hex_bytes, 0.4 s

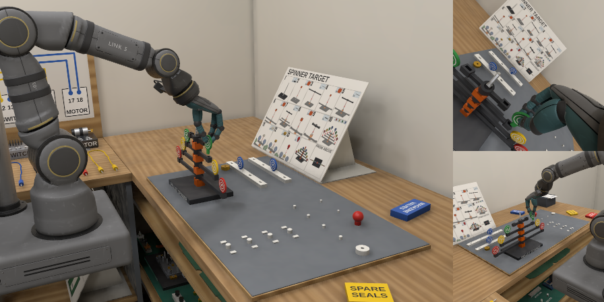R -57 315 1147, -1 100 -1, 92 1 39, 0, tips 12 34 104, 20 45 105, 6 46 105. Base. Camera 487, -1 29 96, 100 4 0

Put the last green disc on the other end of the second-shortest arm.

81D7F98417218398F6FFF800800800800800800800800800800800800
